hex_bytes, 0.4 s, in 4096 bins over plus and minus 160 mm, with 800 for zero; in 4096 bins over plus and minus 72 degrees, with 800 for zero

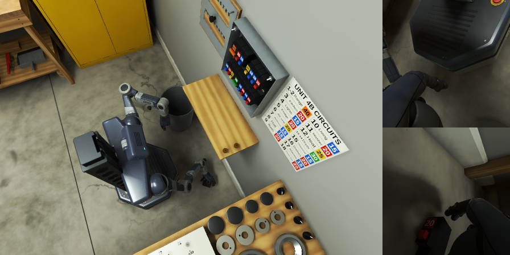R 205 1954 296, -17 86 -49, 94 0 -33, 96, tips 15 -9 124, 24 102 125, 6 102 125, -10 40 66, -21 40 59. L -163 1533 699, 4 92 39, 3 -39 92, 96, tips 15 13 123, 24 -101 126, 6 -106 125, -10 -40 66, -22 -39 60. Base. Camera 1989, 3 92 39, 100 -3 0

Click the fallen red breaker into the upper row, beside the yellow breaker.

857804890800800800000800800800800800800800800800800800800800800800800800800800800800000800800800800800800800800800800800800800800800800800800
